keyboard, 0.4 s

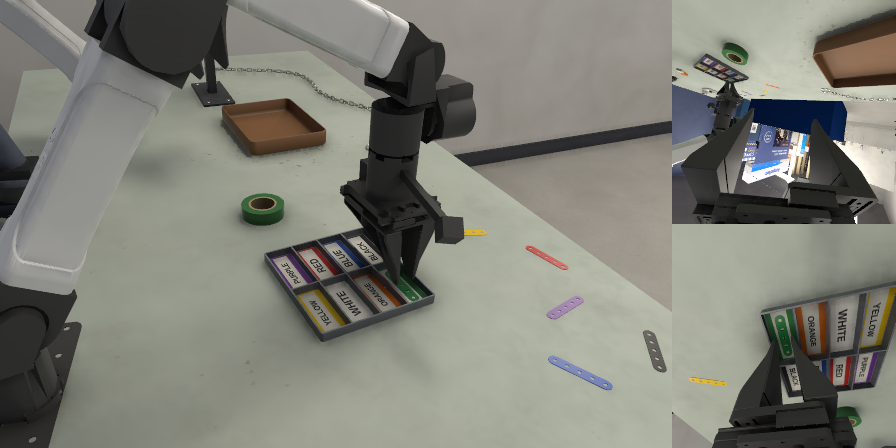R 93 388 519, 0 100 0, -89 0 -46, 19. L -195 247 869, 72 63 -29, 33 5 94, 75. Camera 1210, 2 53 85, 100 -3 0

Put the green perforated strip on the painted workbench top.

R> f5 w1
